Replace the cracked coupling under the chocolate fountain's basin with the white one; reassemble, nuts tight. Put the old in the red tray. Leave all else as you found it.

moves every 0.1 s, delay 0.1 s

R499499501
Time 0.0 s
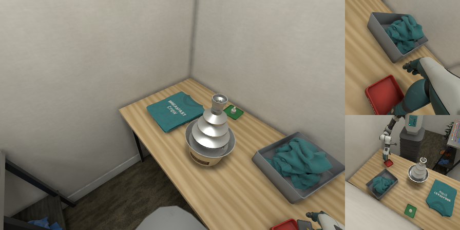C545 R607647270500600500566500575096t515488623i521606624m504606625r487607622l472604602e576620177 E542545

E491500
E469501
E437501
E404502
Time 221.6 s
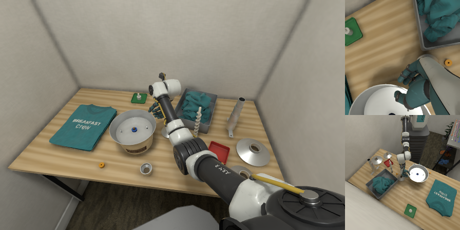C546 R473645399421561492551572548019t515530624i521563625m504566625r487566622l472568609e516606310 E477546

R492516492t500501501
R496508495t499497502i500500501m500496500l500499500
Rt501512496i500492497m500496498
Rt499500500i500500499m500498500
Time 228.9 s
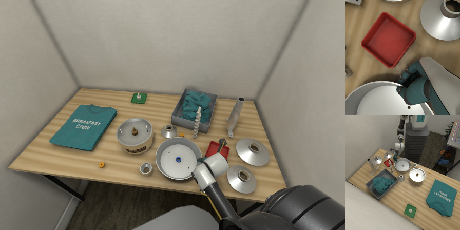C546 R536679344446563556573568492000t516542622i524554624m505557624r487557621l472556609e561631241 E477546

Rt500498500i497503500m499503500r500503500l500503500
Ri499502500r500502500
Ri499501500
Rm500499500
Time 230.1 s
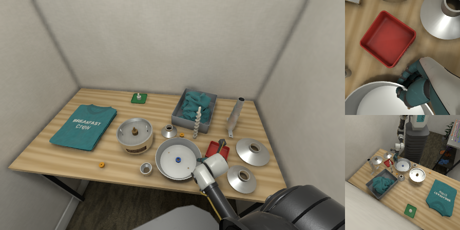C546 R537679344446563556572569492006t515537622i520558624m504559624r487559621l472560609e562631241 E477546

R509482499r500507501
R511477499r501500500
R512474500r500497500
R511471499i501501500r500496500
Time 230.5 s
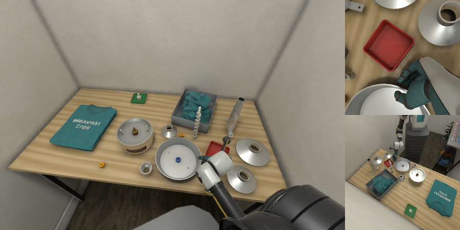C546 R540673343446563556572569492019t515530624i520563625m504564625r487569622l472566609e568629241 E477546

R509468499r500497500
R505469499
R502475500
R499483500
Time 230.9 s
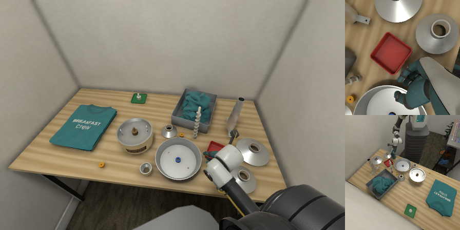C546 R544661343446563556572569492020t515529624i521564625m504564625r487565622l472567609e581624244 E477546

hold
R498497501
hold
hold
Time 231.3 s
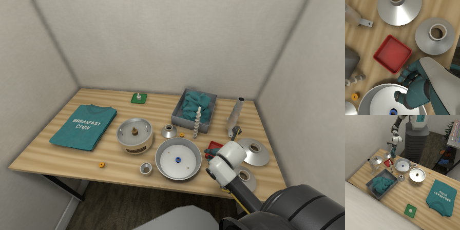C546 R544657343446563556572569492020t515529624i521564625m504564625r488564622l472567609e584622246 E477546

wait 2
Rt500499501i500502501
Rt500491502i499512502m501493494r500495497l501499499
Rt500476502i497527502m501481477r501482484l504487494
Rt500465499i495535498m502482462r502475464l506476480
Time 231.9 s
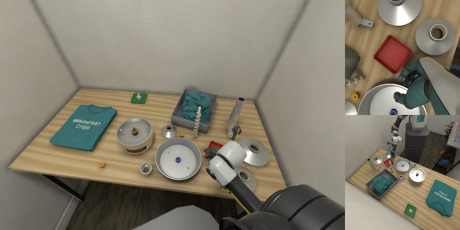C546 R544657343446563556572569492026t515525625i521571627m504559622r488561620l473566609e584622246 E477546

Rt500467497i495529496m501490460r503481455l506474462
Ri498516496m501497475r501494466l502486459
Ri498506498m501500488r500501480l502497473
Rm500499494l501501490
